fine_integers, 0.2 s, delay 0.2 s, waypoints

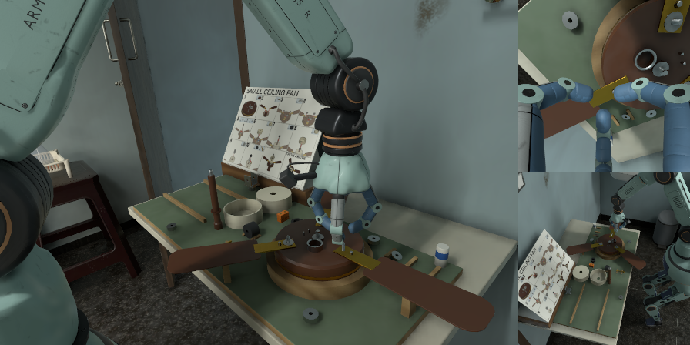R 375 -190 895, -1 0 -100, 95 31 -1, 27, tips 0 -22 133, 18 10 133, -19 10 133. Base. Camera -77 -396 1198, 72 60 -35, 62 -78 -8
37490,-19022,89474,-18473,-25341,40,2676,0,-2154,13270,1849,1029,13298,-1874,1042,13298,0,0,0

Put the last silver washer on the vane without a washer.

44791,-23459,88474,-17933,-24611,-2484,2614,0,-2131,13270,1889,1030,13300,-1825,998,13287,11,-22,0
